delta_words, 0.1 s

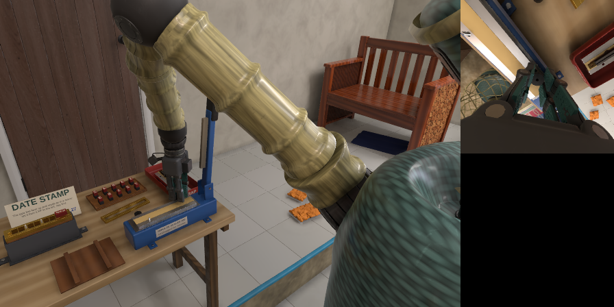R -168 599 868, 1 100 -1, 30 1 96, 20. Base. Camera 695, 0 46 89, 100 0 0

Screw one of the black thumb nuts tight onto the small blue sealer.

R up 1 near 1 tipaway 1 cw 23 close 8 B500500500
